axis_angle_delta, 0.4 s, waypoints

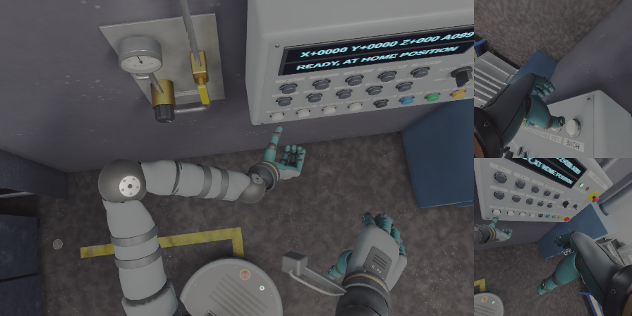R 382 4 1253, 0 0 -100, 100 0 0, 96, tips 15 -12 123, 21 106 124, 4 106 125, -13 107 122, -28 104 102. L 531 217 988, 90 31 -29, 7 58 82, 63, tips 15 -8 125, 21 -86 126, 4 -86 125, -12 -85 121, -26 -82 111. Camera 284 164 1913, 15 13 -98, 61 -79 -1

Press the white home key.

right position: 0.0 0.0 0.0; rotation: 0.93 -0.33 -0.17 0.1
left position: 0.1 0.2 0.0; rotation: 0.62 -0.25 -0.74 0.2; thumb: 0.0 0.0 0.0; index: 0.0 0.0 0.0; middle: 0.0 0.0 0.0; ring: 0.0 0.0 0.0; little: -0.1 -0.5 -0.2
